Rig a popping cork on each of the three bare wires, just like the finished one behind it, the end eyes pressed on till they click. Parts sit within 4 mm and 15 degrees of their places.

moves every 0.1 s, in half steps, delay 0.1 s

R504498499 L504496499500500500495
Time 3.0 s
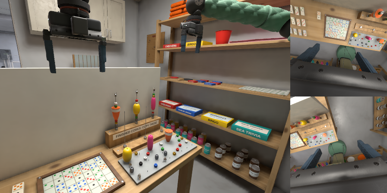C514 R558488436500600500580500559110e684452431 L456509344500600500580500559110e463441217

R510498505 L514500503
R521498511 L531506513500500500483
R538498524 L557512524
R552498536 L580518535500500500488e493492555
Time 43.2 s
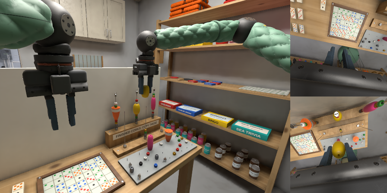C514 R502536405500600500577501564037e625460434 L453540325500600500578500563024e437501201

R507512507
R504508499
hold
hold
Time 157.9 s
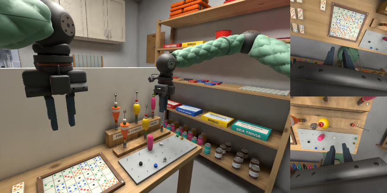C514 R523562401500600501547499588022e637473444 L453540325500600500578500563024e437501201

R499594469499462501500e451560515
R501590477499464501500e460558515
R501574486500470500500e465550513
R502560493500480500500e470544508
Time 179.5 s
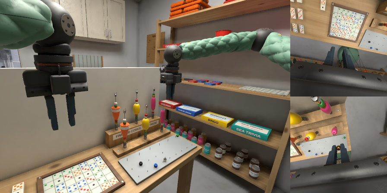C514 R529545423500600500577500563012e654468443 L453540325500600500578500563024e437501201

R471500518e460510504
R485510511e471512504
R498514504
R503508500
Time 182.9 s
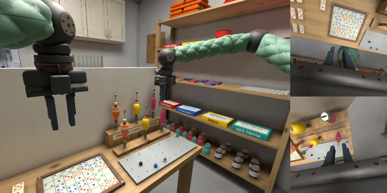C514 R527548425500600500579500561022e651469444 L453540325500600500578500563024e437501201

R549492485500530500500
R557508483500536500500
R555520483500538500500e528496498
R547534484500538500500e521500500
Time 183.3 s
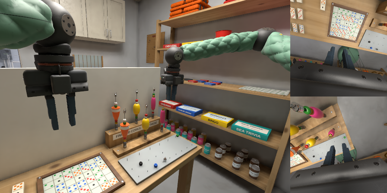C514 R537550422500600501591500541022e660467443 L453540325500600500578500563024e437501201

R543542485500538500500e515506502
R536546489500536500500e508512506
R529550493499538501500e501512507
R523556493499538501500e491514508
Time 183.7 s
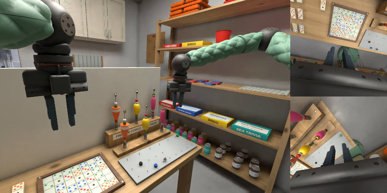C514 R544560419500600500599500515022e664468443 L453540325500600500578500563024e437501201

R516558494500536500500e483516508
R510566496500530500500e474522510
R507574499500524500500e470528514
R506576500500514500500e469534517
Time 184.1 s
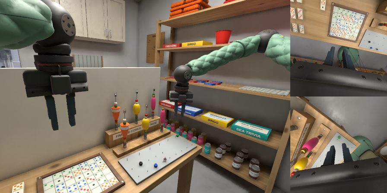C514 R546574419500600500600500493022e661471445 L453540325500600500578500563024e437501201

R504570499e469536517
R504558499e472532514
R501544499
R503532497e485532513
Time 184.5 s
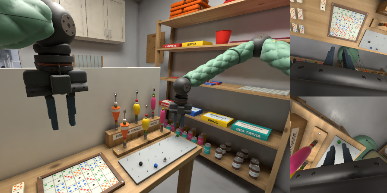C514 R547587419500600500600500490022e657476447 L453540325500600500578500563024e437501201

R501520499e491536514
R503508500
hold
hold
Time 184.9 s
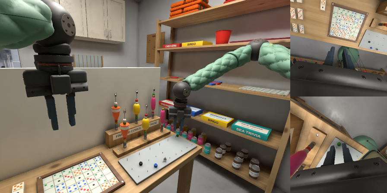C514 R547590419500600500600500490022e657480449 L453540325500600500578500563024e437501201

hold
R503512500
R504526499
R504532499
R501530499
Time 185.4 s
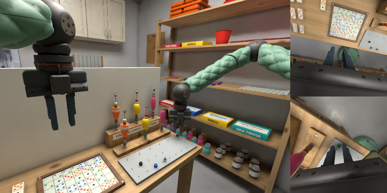C514 R547594418500600500600500490022e656482450 L453540325500600500578500563024e437501201

R501524499
R501516499
R503506500
hold
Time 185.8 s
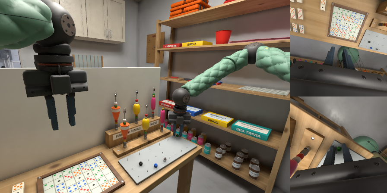C514 R547598418500600500600500490022e655485450 L453540325500600500578500563024e437501201

hold
R501498499500500500478
hold
hold
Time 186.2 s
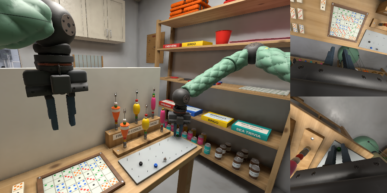C514 R547598418500600500600500490012e654485450 L453540325500600500578500563024e437501201

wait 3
R503480500
R503460500e503484494
R503434500e510472491
R504416499e516466488
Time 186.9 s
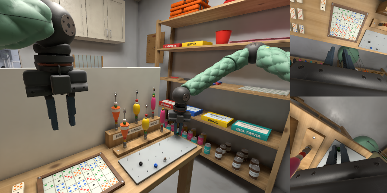C514 R547591419500600500600500490012e657481449 L453540325500600500578500563024e437501201

R503398497500494500500e522464485
R501388499500486500500e523462484
R499380501500474500500e523464484
R497378503500464500500e519468485
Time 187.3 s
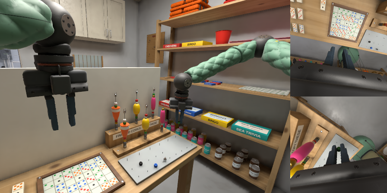C514 R547572418500600500600500497012e663472445 L453540325500600500578500563024e437501201

R494384503500460500500e510474488
R491384505500460500500e505476487
R484386506500460500500e494476487
R478392509500460500500e482480489
